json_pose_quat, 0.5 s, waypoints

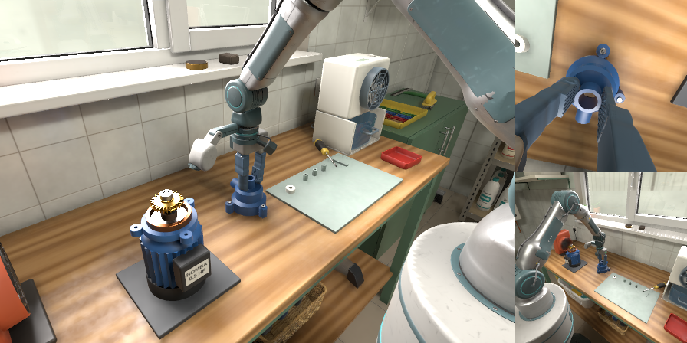R 541 263 89, 1 0 -100, -39 92 0, 33. Base. Camera -127 487 539, 81 -31 -50, -35 -94 3
{"arm": {"position": [0.541, 0.263, 0.089], "rotation": [0.004, -0.199, 0.980, 0.001], "gripper": 0.033}, "base": [0.000, 0.000, 0.000]}

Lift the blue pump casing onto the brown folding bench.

{"arm": {"position": [0.541, 0.263, 0.078], "rotation": [0.005, -0.199, 0.980, -0.001], "gripper": 0.000}}
